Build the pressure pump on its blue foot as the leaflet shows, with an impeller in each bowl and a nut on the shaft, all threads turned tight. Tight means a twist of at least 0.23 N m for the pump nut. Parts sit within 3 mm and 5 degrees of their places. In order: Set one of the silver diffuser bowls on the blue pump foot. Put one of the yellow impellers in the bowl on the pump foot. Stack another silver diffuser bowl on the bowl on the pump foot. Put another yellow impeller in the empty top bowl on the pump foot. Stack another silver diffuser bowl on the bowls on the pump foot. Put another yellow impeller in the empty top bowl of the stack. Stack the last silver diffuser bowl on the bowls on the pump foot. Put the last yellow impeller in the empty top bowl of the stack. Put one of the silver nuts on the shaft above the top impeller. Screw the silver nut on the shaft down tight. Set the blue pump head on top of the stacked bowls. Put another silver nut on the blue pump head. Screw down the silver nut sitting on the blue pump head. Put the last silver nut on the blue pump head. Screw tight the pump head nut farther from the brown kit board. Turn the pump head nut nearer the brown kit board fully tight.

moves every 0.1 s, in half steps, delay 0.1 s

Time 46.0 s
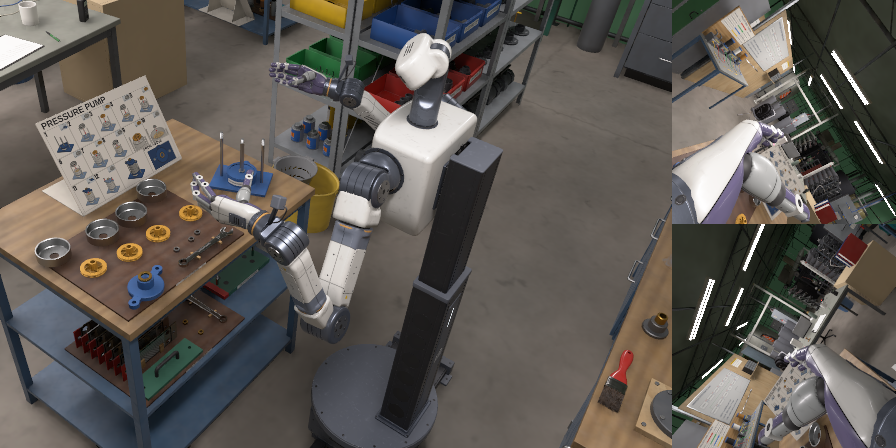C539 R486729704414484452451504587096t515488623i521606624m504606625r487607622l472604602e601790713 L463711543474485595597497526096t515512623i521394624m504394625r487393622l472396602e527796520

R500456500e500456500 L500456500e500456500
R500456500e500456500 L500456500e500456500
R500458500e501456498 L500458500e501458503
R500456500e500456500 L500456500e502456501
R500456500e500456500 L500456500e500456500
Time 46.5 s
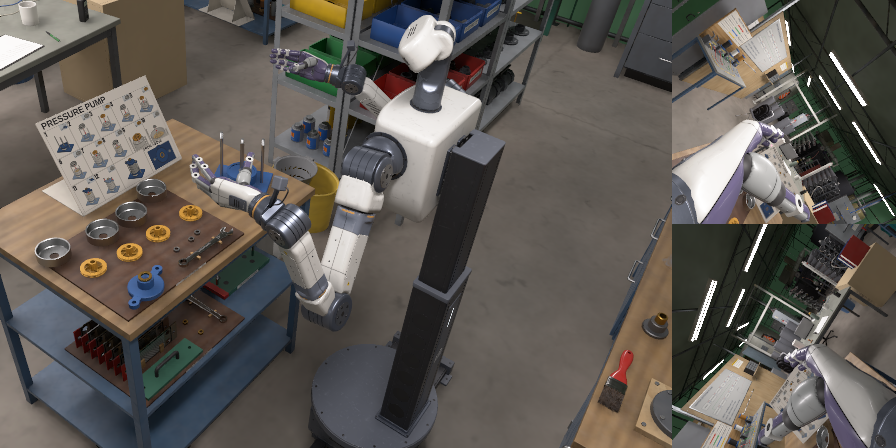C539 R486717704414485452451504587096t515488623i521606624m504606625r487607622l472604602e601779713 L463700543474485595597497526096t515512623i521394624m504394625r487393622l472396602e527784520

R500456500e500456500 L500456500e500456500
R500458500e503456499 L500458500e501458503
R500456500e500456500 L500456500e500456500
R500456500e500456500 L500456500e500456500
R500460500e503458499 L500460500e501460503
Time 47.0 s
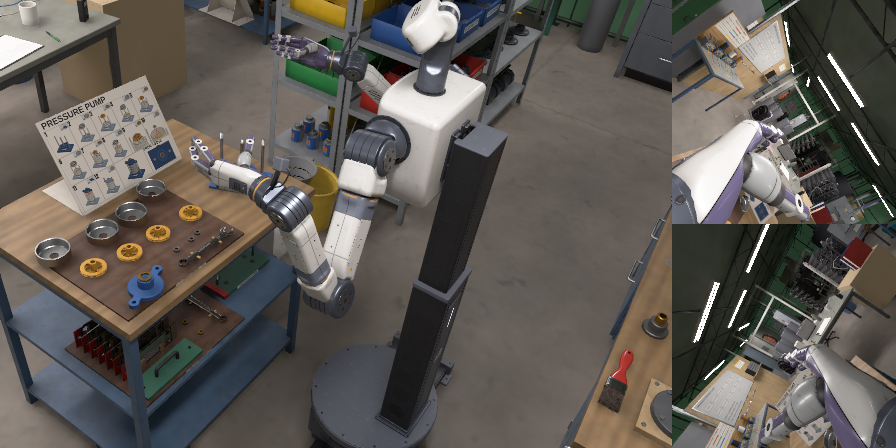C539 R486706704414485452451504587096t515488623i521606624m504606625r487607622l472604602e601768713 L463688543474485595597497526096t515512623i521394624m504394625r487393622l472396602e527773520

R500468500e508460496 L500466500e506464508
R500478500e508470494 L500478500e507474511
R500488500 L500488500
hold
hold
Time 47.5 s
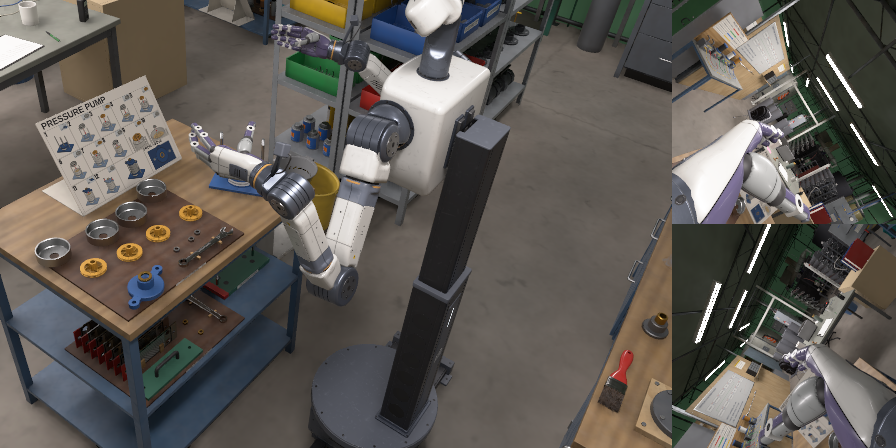C539 R486699704414485452451504587096t515488623i521606624m504606625r487607622l472604602e602759713 L463681543474485595597498526096t515512623i521394624m504394625r487393622l472396602e528765521

hold
hold
hold
B500501501
B500505506
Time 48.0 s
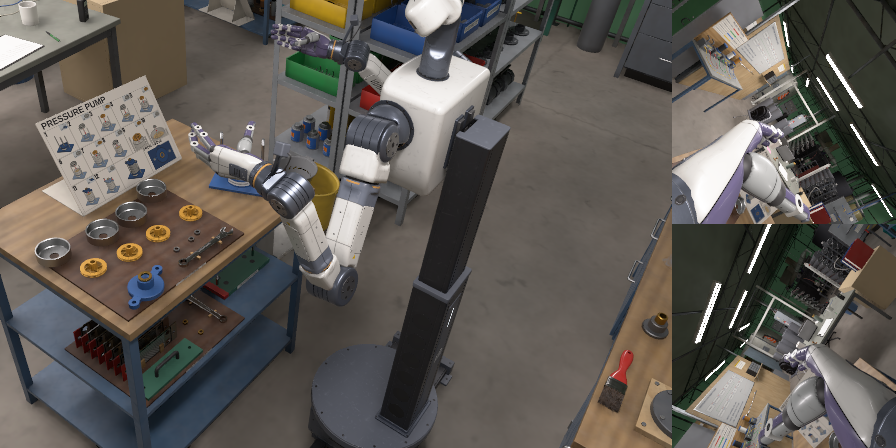C539 R486699704414485452451504587096t515488623i521606624m504606625r487607622l472604602e602759713 L463681543474485595597497526096t515512623i521394624m504394625r487393622l472396602e528765521

L500500500 B500512516
B500520527
B501529537
B502538547
B503545556
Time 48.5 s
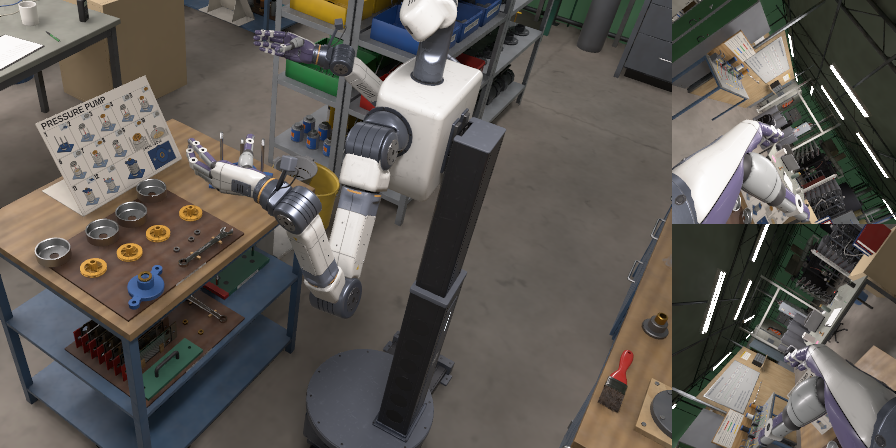C539 R472699687418484444443504582096t515488623i521606624m504606625r487607622l472604602e589759707 L464681524465485593594498535096t515512623i521394624m504394625r487393622l472396602e530765510

B505551564
B509556570
B513561576
B516563578
B520563580
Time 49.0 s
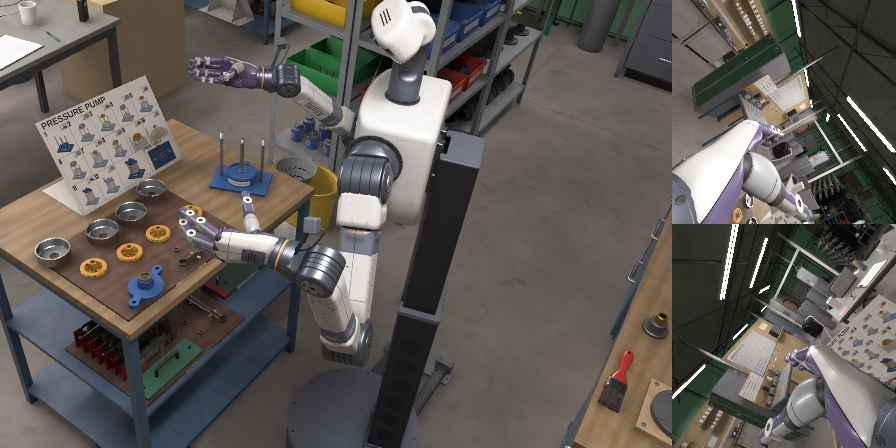C539 R436699630435484426424504565096t515488623i521606624m504606625r487607622l472604602e547759681 L469681471443485581582498557096t515512623i521394624m504394625r487393622l472396602e536765476

B525562581
B528560581
B530557578
B532553575
B532546569
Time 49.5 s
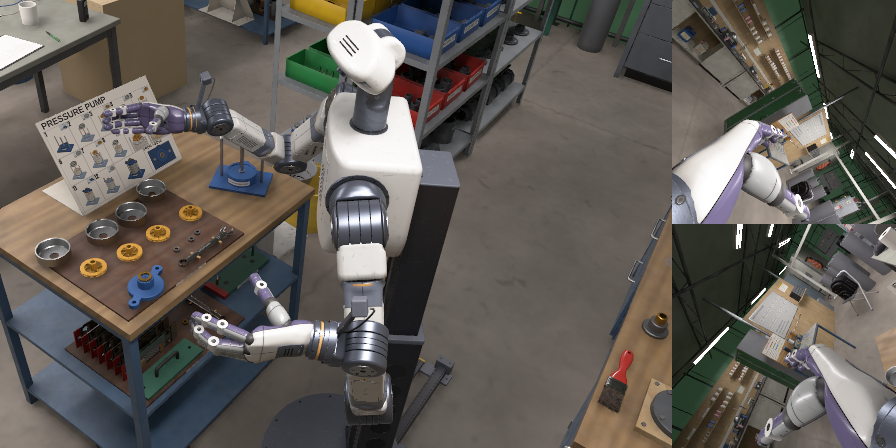C539 R404699560459484410409504540096t515488623i521606624m504606625r487607622l472604602e497759641 L482681417422485561562497578096t515512623i521394624m504394625r487393622l472396602e547765441

B531539563
B528532555
B524526546
B520519536
B515513525
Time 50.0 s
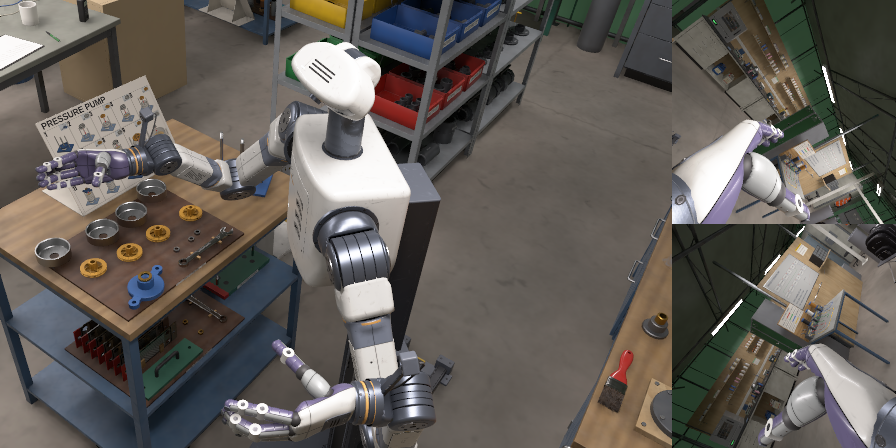C539 R390699509479485403402504521096t515488623i521606624m504606625r487607622l472604602e463759605 L496681386411485544545497589096t515512623i521394624m504394625r487393622l472396602e555765422

B508507515
hold
hold
hold
hold
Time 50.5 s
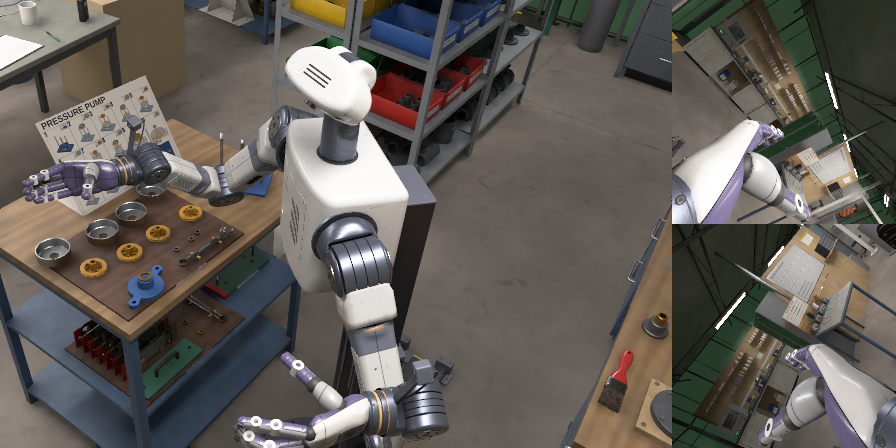C539 R389699502482484403402504517096t515488623i521606624m504606625r487607622l472604602e456759597 L499681382410485540541498591096t515512623i521394624m504394625r487393622l472396602e557765419

hold
hold
hold
hold
hold
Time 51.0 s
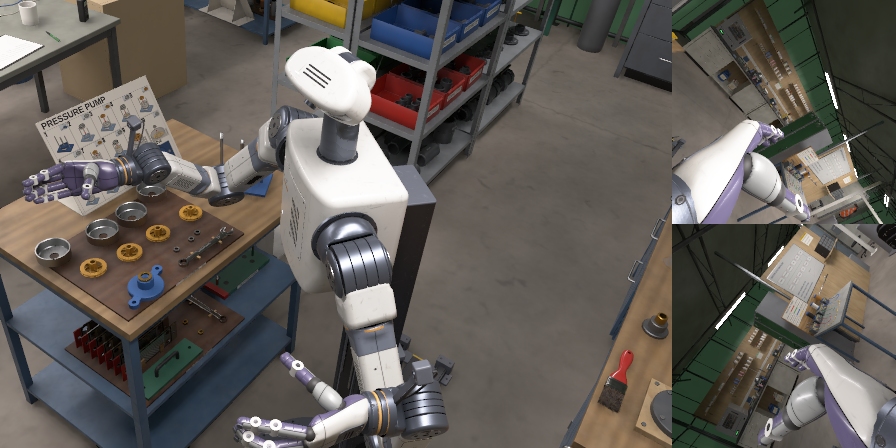C539 R389699501482485403402504517096t515488623i521606624m504606625r487607622l472604602e456759597 L499681381410485540541497591096t515512623i521394624m504394625r487393622l472396602e557765419

hold
hold
hold
Ri501500500m501500500r500484501l500495502
Ri502500500r500456492l502471507
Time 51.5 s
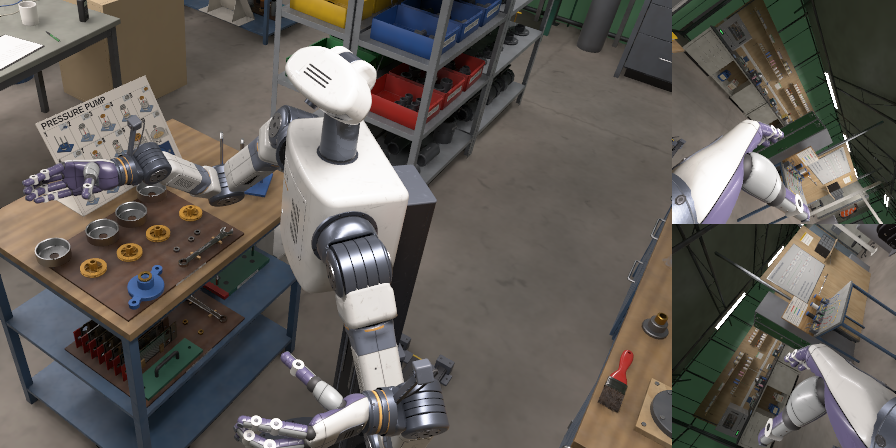C539 R389699501482485403402504517096t515488623i521606624m504606625r487606622l472604602e456759597 L499681382410485540541497591096t515512623i521394624m504394625r487393622l472396602e557765419

Rm502500500r502437465l506442492
Ri502500500r503450448l507440464
Rr503476456l505464452
Rr501496478l502490466
Rl500501486
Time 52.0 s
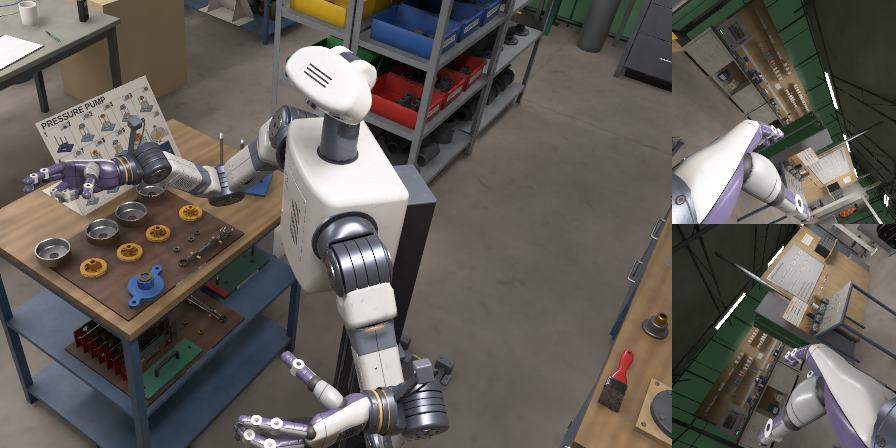C539 R389699502482485403402504517096t515488623i524605624m506606625r490539572l479537568e456759597 L499681382410485540541497591096t515512623i521394624m504394625r487393622l472396602e557765419

R499502502t500503501i500496501m500496500r500501496l500501496
R501512522503506497500t500512501i500485501m500488500
R503528547506514494500m500488500
R507542574511522491500t500513500i500489500m500488500
R508552591513526487500t500511500i500490500m500488500
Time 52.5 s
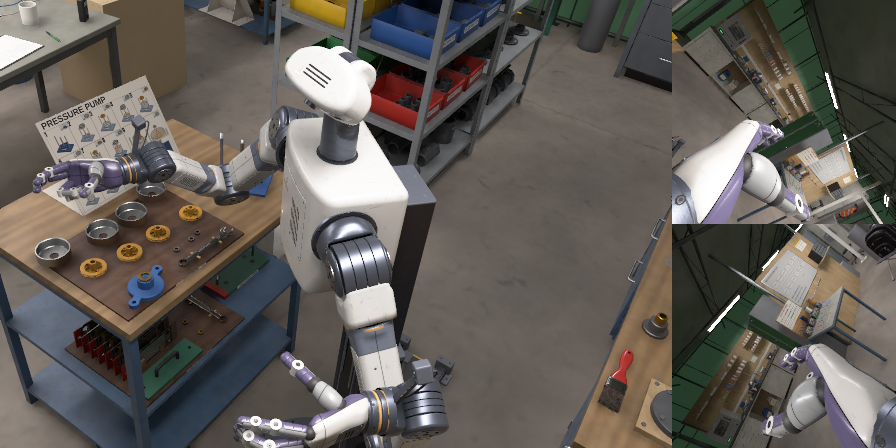C539 R389703508476488404403507523079t515499624i524591626m506595625r490540567l479539560e459760600 L498681381410485540541497591096t515512623i521394624m504394625r487393622l472396602e557765419

R507556599515528486500t500513500i500488500m500488500e573500560
R507558599515528486500t500514500i500489500m500488500e573496558
R505558599515530488500t500512500i500489500m500488500e577494553
R506560597515530488500t500510500m500488500
R506558597515530486500t500508500i500494500m500495500
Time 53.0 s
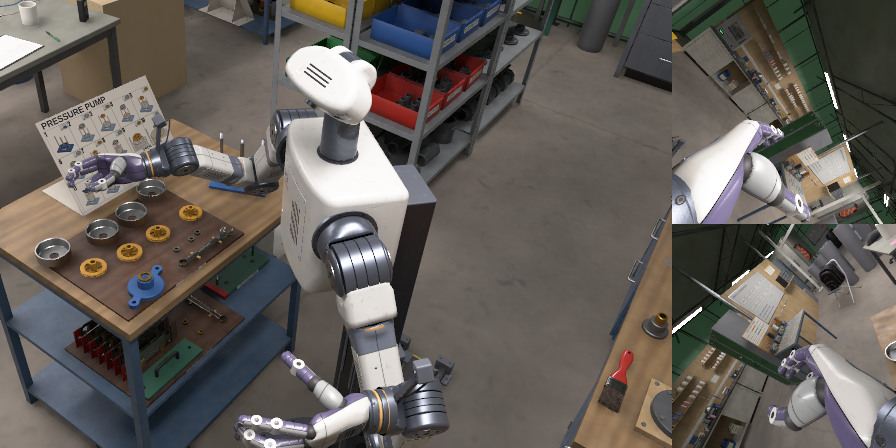C539 R390718533452504412413513548044t515517624i524576626m506577625r490540567l479539560e478760614 L499681382410485540541497591096t515512623i521394624m504394625r487393622l472396602e557765419

R506560597513528485500t500502500i500496500m500495500
R505560599513530485500t500503500i500497500e572492526
R503560598515530486500t500503499i500496499m500496499r500500499l500500499e567490520
R503558598515530486500t500501500i500499500m500499500e563492514
R504558596515530486500t500506499i500497499m500497499e559494507
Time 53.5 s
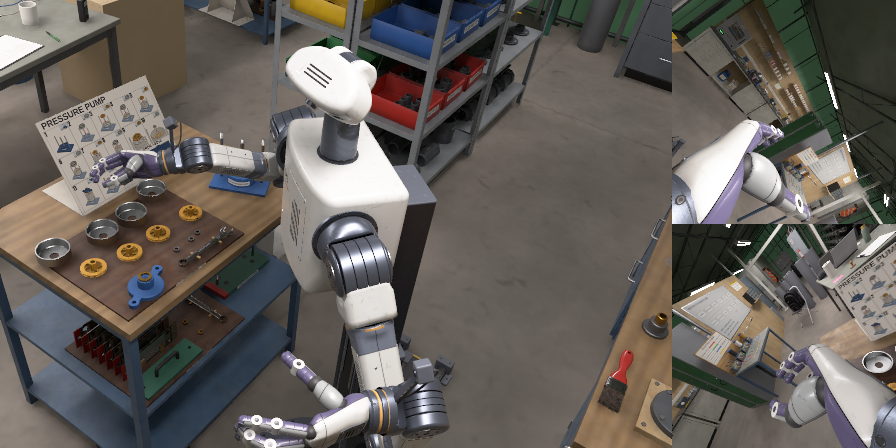C539 R391733559433522429430515570031t515524624i524569625m506570625r490540566l478539559e497758621 L499681382410485540541497591096t515512623i521394624m504394625r487393622l472396602e557765419

R504558596515530486500t500500501i500501500m501500500l501500500e554496501
R504558596515530488500e547498497
R501560597511530485500m500501501e541498497
R502560595506530483500t500499500e530498497
R501560597502530482500e524498497
